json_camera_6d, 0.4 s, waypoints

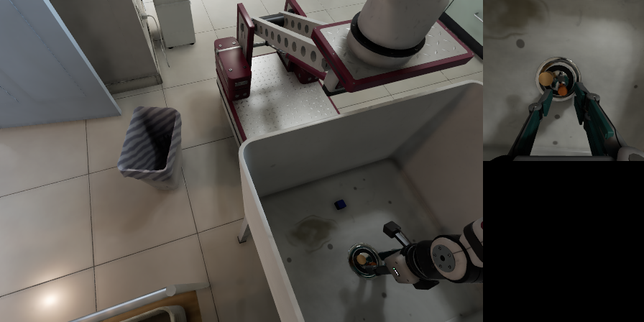R 345 259 597, -3 44 90, 92 -35 20, 39. Camera 1228, 3 -44 -90
{"arm": {"position": [0.345, 0.259, 0.597], "rotation": [-0.398, -0.830, 0.392, 0.917, -0.348, 0.196], "gripper": 0.039}}

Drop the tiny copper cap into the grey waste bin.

{"arm": {"position": [0.345, 0.266, 0.610], "rotation": [-0.399, -0.828, 0.393, 0.917, -0.348, 0.197], "gripper": 0.039}}
